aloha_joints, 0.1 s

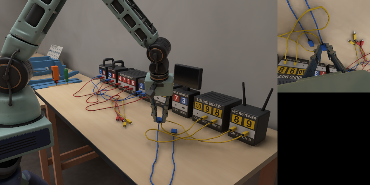R joints 22 28 -10 112 36 40 -100, 484 -170 66, 24 21 -95, -66 75 0, 20. Torso joints 316. Base. Camera -70 -751 415, 59 75 -30, 79 -61 0
[0.388, 0.481, -0.175, 1.959, 0.627, 0.700, -1.745, 0.15, 0.316, 0.000, 0.000, 0.000]

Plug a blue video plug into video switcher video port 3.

[0.234, 0.415, -0.219, 1.966, 0.581, 0.683, -1.457, 0.00, 0.316, 0.000, 0.000, 0.000]
